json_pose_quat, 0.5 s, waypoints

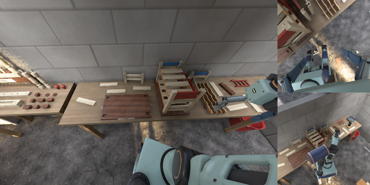R 301 -177 321, 0 0 -100, 0 -100 0, 138. Base. Camera -11 161 713, 57 21 -80, 35 -94 0
{"arm": {"position": [0.301, -0.177, 0.321], "rotation": [0.000, 1.000, 0.000, 0.000], "gripper": 0.138}, "base": [0.000, 0.000, 0.000]}

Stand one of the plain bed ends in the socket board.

{"arm": {"position": [0.302, -0.177, 0.321]}, "base": [0.039, -0.007, 0.271]}
